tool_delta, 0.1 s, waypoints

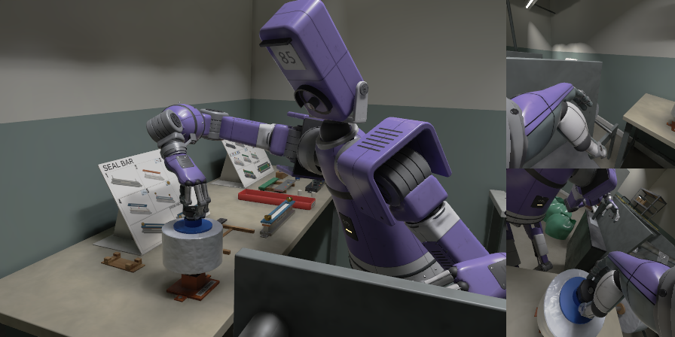R -140 323 950, 0 100 0, 66 0 -75, 46, tips 15 16 124, 23 78 125, 6 77 126, -10 40 66. L 258 320 542, -57 72 41, 75 24 62, 81, tips 15 1 124, 24 -95 126, 6 -95 125, -10 -40 66. Base. Camera 533, 1 22 98, 100 -2 0

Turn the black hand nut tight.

R500500501501500493495t500504500i501500500m500497500r500500500 L500500500t500500500i500500500m500498500r500500500 B500500500
